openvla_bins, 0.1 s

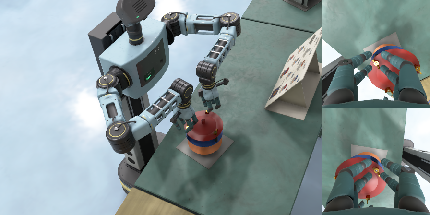R 102 80 1665, 10 69 72, -84 -33 44, 19, tips 18 -17 131, 19 18 131, -19 17 131, -19 -17 131. L 221 -9 1723, 18 63 75, 34 68 -65, 18, tips 19 18 131, 19 -17 131, -19 -17 131, -19 17 131. Base. Camera 2292, -13 -66 -74

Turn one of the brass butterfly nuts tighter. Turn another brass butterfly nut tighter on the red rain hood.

129 130 131 128 129 129 42 128 128 128 128 128 128 128 128 128 128 128 128 128 129 129 128 130 131 42 128 128 128 128 128 128 128 128 128 128 128 128 128 128 128
